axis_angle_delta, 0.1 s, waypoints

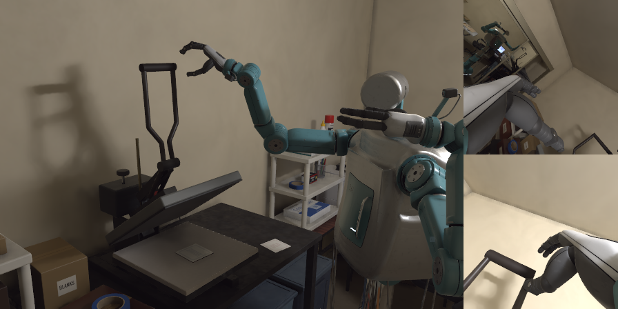R 648 -272 827, 91 -26 -31, 25 -24 94, 65, tips 15 7 124, 22 87 126, 4 87 125. L 270 334 745, 64 -76 12, -76 -65 -3, 96, tips 15 12 123, 21 -106 124, 4 -106 125. Camera 641 1216 880, -10 -96 -25, -100 10 1

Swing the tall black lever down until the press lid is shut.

right position: 1.4 -0.4 -0.4; rotation: -0.78 -0.13 0.61 0.4; gripper: 6.5; thumb: 0.0 0.0 0.0; index: 0.0 0.0 0.0; middle: 0.0 0.0 0.0
left position: 0.0 0.0 -0.1
